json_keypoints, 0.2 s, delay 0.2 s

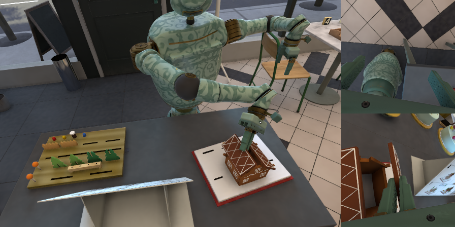R 586 -69 162, 43 -66 -62, -11 -71 69, 7. L 298 434 200, -1 0 -100, 88 -48 0, 110. Base. Camera 869 -467 763, -67 28 -69, 45 89 -7
{"right": {"points": [534.8, 10.6, 235.8, 587.6, -59.2, 152.7, 584.7, -78.3, 171.2]}, "left": {"points": [298.7, 433.6, 319.6, 355.1, 402.3, 199.3, 241.1, 464.8, 199.8]}, "base": [0.0, 0.0, 0.000]}

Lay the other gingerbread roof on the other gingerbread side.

{"right": {"points": [537.0, 16.4, 217.0, 592.2, -54.8, 136.6, 589.2, -73.5, 155.5]}, "left": {"points": [298.4, 433.1, 319.9, 354.8, 401.7, 199.7, 240.8, 464.2, 200.1]}, "base": [-0.1, 0.0, 0.000]}
